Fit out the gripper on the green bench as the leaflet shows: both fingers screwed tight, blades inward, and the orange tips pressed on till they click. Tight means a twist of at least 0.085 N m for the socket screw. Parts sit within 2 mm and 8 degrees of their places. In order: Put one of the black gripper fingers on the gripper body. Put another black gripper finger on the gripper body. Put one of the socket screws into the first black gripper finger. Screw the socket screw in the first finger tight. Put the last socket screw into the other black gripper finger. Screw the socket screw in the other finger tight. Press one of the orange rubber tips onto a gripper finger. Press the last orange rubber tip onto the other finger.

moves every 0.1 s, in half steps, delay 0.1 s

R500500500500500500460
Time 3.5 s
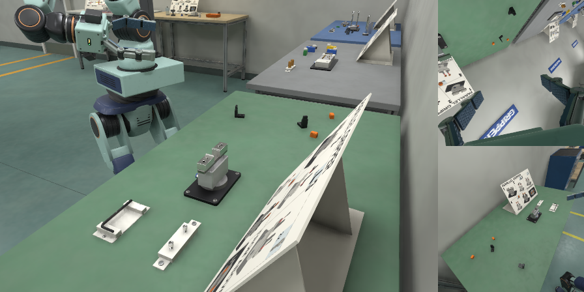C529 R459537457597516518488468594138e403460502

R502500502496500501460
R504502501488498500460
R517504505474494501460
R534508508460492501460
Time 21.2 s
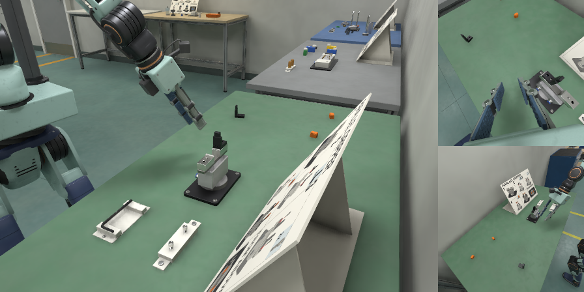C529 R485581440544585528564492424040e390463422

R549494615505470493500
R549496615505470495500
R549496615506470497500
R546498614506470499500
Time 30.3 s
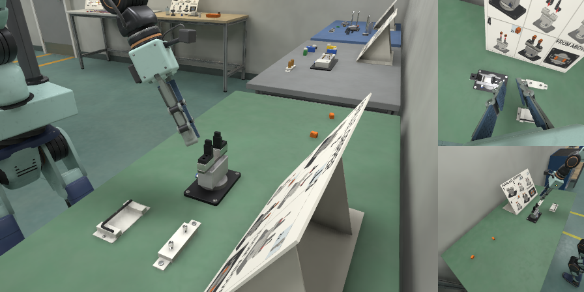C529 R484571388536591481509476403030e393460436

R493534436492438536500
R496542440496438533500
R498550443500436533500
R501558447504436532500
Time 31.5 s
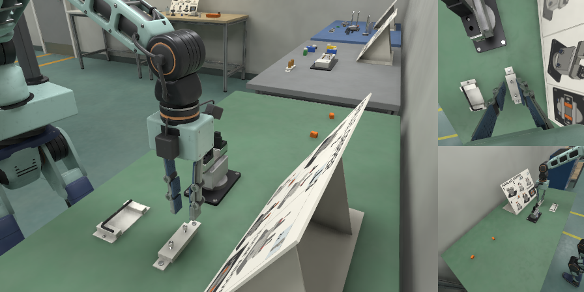C529 R484596366500600500589500455030e413492406

hold
hold
R500508500
R502518502
R502530502
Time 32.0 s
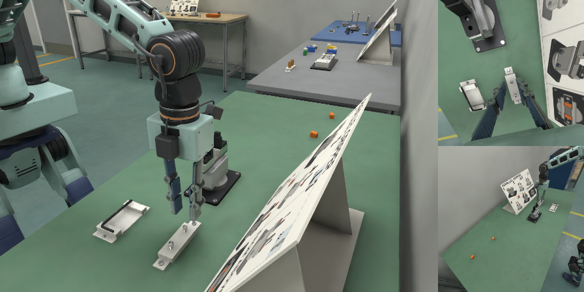C529 R484597366500600500589500454030e414493406

R500532502
R500530500
R500522500
R500510500
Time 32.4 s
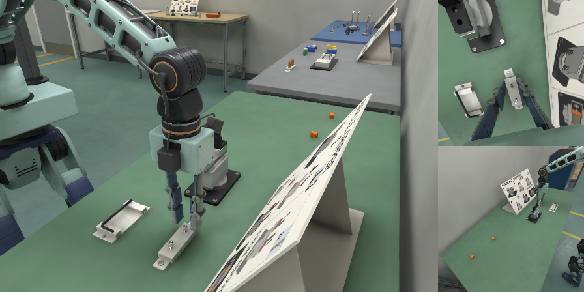C529 R484604366500600500589500454030e415496405

hold
hold
R500500500502500500477
hold
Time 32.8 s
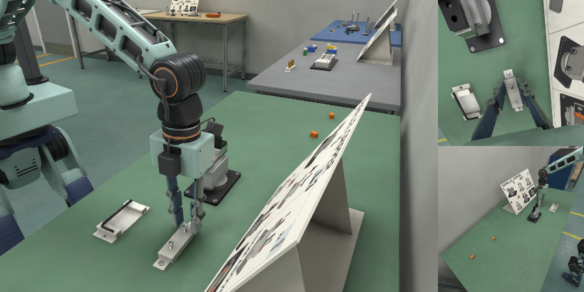C529 R484604366500600500589500454030e415496405

R500500500500500500500
hold
hold
hold
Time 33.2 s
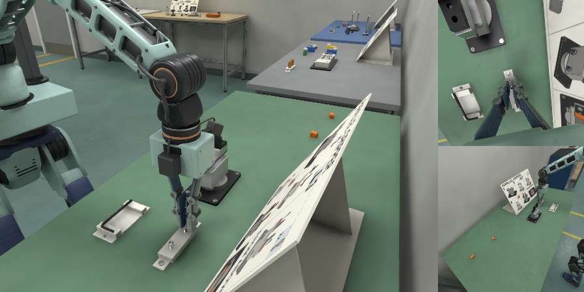C529 R484604366500600500589500454009e415496405

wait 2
R500488500
R500476500
R502458502500498500500
R508444509500496500500
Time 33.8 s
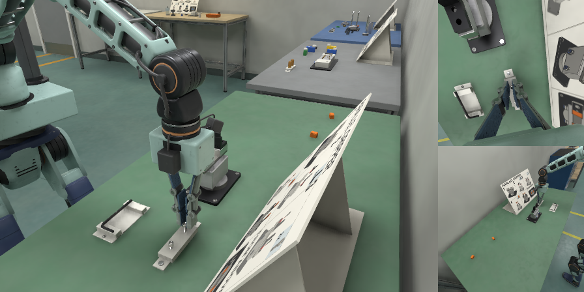C529 R484601366500600500589500455009e414494406

R517424527500490500500
R527408548498486498500
R534408567496482499500
R539414583498478498500
